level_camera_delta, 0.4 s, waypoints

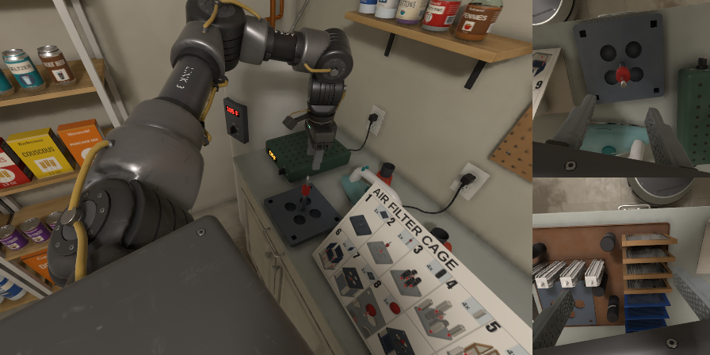R 464 348 -228, 0 100 0, -59 0 81, 110. L 136 448 558, 0 100 0, -9 0 100, 56. Base. Head 54 43. Camera 1586, 0 68 73, 100 0 0

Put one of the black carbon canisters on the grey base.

R501501500 L567447490500537501500 B500500500 E499500
